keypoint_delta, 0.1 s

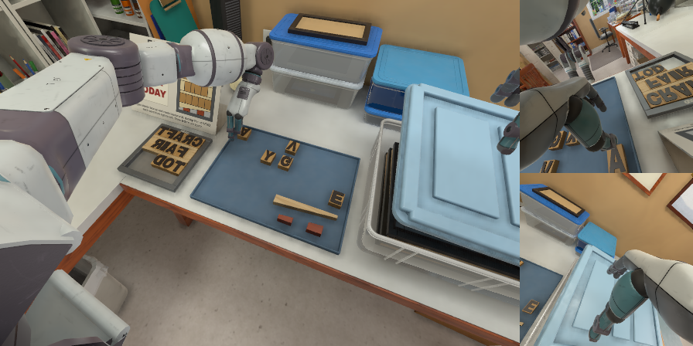R 421 267 321, 0 100 0, 50 0 87, 119, tips 21 -14 152, 30 130 154, 6 130 155. L -88 592 643, -16 99 -4, 21 7 97, 37, tips 21 -18 153, 22 -98 155, 9 -54 93. Camera 1465, 0 80 60, 100 0 0

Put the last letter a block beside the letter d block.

R500500500500499500500499501t500500500i500500500m500500500 L529506535499499503487501516t500500500i499500500m500500499
